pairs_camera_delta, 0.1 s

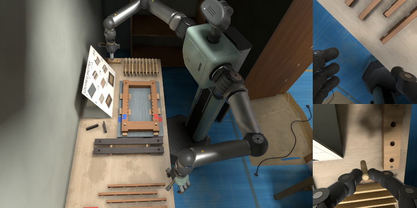R -330 -352 1680, -10 51 85, -6 -86 51, 4, tips 0 -11 145, 23 88 141, 0 11 146, -23 88 141. L 99 403 1149, -9 58 81, -70 -61 36, 72, tips 0 46 145, 23 -44 147, 0 -44 146, -23 -44 147. Base. Camera 1289, 9 -59 -81

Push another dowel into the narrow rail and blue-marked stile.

R: position x=+40 y=+34 z=-24 rotation rx=+0.2 ry=+0.1 rz=-0.1 grip=-4 thumb thumb_x=+0 thumb_y=+11 thumb_z=-5 index index_x=+0 index_y=+1 index_z=+0 middle middle_x=+0 middle_y=-18 middle_z=-8 ring ring_x=+0 ring_y=+2 ring_z=-1 | L: position x=+0 y=+0 z=+0 grip=-1 thumb thumb_x=+0 thumb_y=+0 thumb_z=+0 index index_x=+0 index_y=-1 index_z=+0 middle middle_x=+0 middle_y=+0 middle_z=+0 ring ring_x=+0 ring_y=-1 ring_z=+0 | base forward=+0 left=+0 turn_left=+0.0
